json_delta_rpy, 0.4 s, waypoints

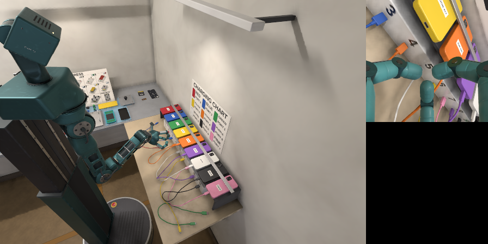R 408 289 128, 79 30 -54, 56 -70 43, 16, tips 0 -16 136, 14 8 136, -14 8 137. Base. Camera 445 -524 1016, 5 74 -67, 100 -4 3

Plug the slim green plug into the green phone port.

{"arm": {"position": {"x": 34.0, "y": -131.8, "z": 5.2}, "rotation": {"roll": 2.5, "pitch": 0.1, "yaw": -4.4}, "thumb": {"thumb_x": 0.0, "thumb_y": -0.8, "thumb_z": 0.4}, "index": {"index_x": -0.8, "index_y": -0.1, "index_z": 0.1}, "middle": {"middle_x": 0.2, "middle_y": 0.1, "middle_z": 0.1}}, "base": {"forward": 0.1, "left": 0.0, "turn_left": 0.0}}
